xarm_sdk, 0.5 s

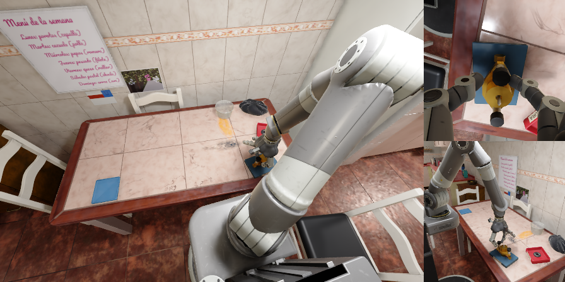R 367 -230 112, 0 0 -100, 99 13 0, 37, tips 0 -29 176, 30 124 157, 0 32 179, -30 125 157. Base. Camera 10 138 902, 56 -15 -82, -27 -96 0
arm.set_servo_cartesian([367.2, -229.7, 111.9, -179.9, -0.1, 97.2])
arm.set_gripper_position(208)
arm.move_thumb(0.0, -28.6, 175.7)
arm.move_index(30.3, 124.5, 157.2)
arm.move_middle(0.0, 31.9, 179.0)
arm.move_ring(-30.3, 124.9, 156.6)
base.move(0.0, 0.0, 0.0)

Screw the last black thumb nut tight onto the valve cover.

arm.set_servo_cartesian([377.4, -230.9, 111.8, -179.8, 0.0, 97.0])
arm.set_gripper_position(161)
arm.move_thumb(0.0, -29.1, 175.9)
arm.move_index(30.3, 124.6, 157.5)
arm.move_middle(0.0, 22.3, 176.4)
base.move(-0.1, 0.0, 0.0)
